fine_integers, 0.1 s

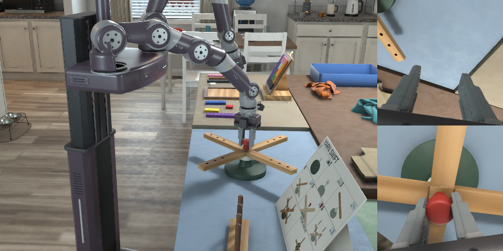R 471 147 126, 0 0 -100, 97 -22 0, 33. L 387 379 308, 27 16 -95, -50 87 0, 54. Base. Camera 784 -1507 808, -30 89 -34, 95 32 0
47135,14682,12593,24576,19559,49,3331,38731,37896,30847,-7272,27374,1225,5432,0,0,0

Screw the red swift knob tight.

47137,14639,12576,27873,14315,180,4831,38712,37870,30863,-7269,27370,1241,5432,14,6,-1
